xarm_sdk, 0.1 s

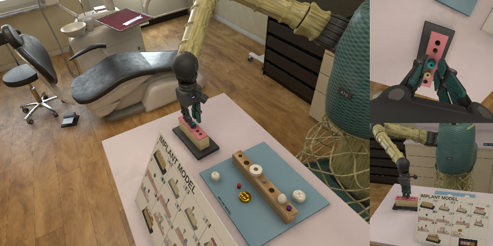R 741 -192 127, 0 0 -100, 99 14 0, 24. Base. Camera 982 545 794, -20 -72 -66, -92 37 -12
arm.set_servo_cartesian([741.4, -191.8, 127.2, -180.0, 0.0, 98.2])
arm.set_gripper_position(182)
base.move(0.0, 0.0, 0.0)

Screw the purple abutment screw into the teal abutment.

arm.set_servo_cartesian([740.5, -188.0, 129.8, -180.6, 0.1, 98.2])
arm.set_gripper_position(212)
